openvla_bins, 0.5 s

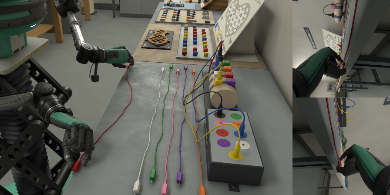R -173 162 721, 8 93 -37, 94 -19 -27, 10, tips 15 29 124, 15 65 125, 7 43 74, -10 40 66, -22 39 59. L -83 -143 1262, 28 19 94, -94 22 24, 9, tips 15 -30 124, 15 -65 125, 7 -43 74, -10 -41 66, -22 -40 59. Base. Camera 508, 1 -87 -49

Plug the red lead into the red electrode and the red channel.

128 129 129 100 151 108 27 128 128 128 128 128 128 128 128 128 128 128 128 128 128 128 127 130 126 146 136 93 25 128 128 128 128 128 128 128 128 128 128 128 128 128 128 128 128 128 128
